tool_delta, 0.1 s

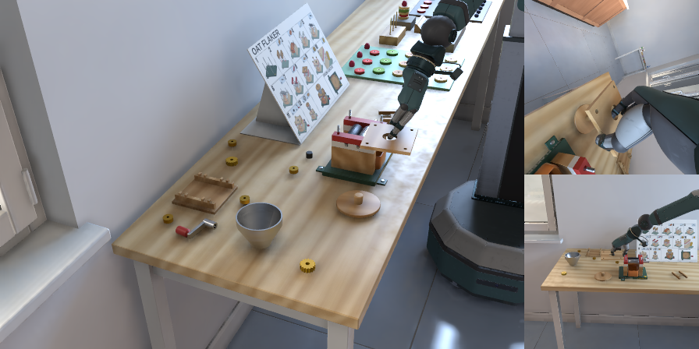R 272 677 1212, -39 91 10, -31 -2 -95, 23, tips 16 21 124, 15 72 126, 6 45 63. Base. Camera 849, -3 54 84, 100 5 0

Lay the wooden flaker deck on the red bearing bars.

R500500499500500500485t500514497i502486497m500500500 B500500500
